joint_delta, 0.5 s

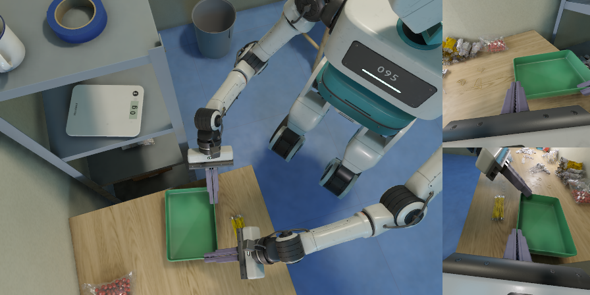R joints 12 21 -6 101 -132 70 -33, 554 -184 729, 54 49 -69, 68 -74 0, 2. L joints 55 0 -53 47 -125 39 -19, 697 -86 743, 53 -57 -63, -74 -67 0, 2. Torso joints 275. Camera 705 -44 1791, -26 -20 -94, -61 79 0

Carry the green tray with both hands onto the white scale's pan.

R406541559661527554552498 L436565495760353603694498
